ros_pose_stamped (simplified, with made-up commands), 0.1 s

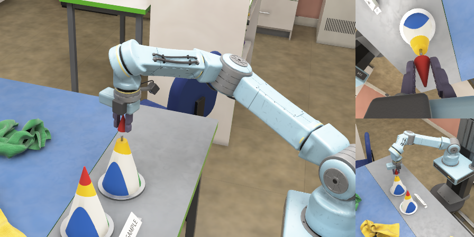R 634 20 1026, 1 0 -100, 96 -28 1, 25. Camera 281 1021 1722, 18 -83 -53, -97 -25 7
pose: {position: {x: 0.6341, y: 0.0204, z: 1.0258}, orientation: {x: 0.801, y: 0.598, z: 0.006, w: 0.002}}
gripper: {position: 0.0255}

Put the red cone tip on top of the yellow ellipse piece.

pose: {position: {x: 0.6348, y: 0.0215, z: 1.0218}, orientation: {x: 0.801, y: 0.598, z: 0.007, w: 0.002}}
gripper: {position: 0.0208}
